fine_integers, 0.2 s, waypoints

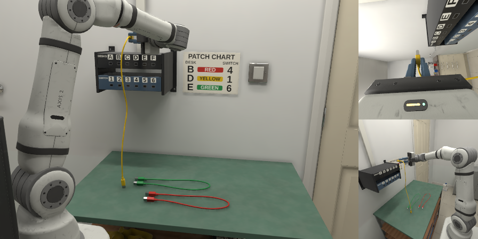R 581 -41 1388, 53 85 0, 0 0 -100, 12. Base. Camera -507 -427 1380, 95 18 -25, 19 -98 1
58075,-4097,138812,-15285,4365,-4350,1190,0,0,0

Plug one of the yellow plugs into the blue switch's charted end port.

58184,-3567,137691,-15288,4507,-4257,0,-6,-6,-7
